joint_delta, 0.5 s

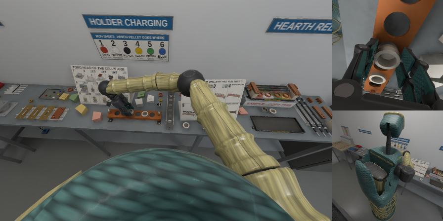R joints 83 -22 72 70 -93 -93 -6, 554 394 930, 5 -32 -95, 98 17 0, 45. Torso joints 801. Base. Camera 122 17 1640, 57 14 -81, 23 -97 0

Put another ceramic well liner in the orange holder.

R493537515544484558509495 T497 B500500500
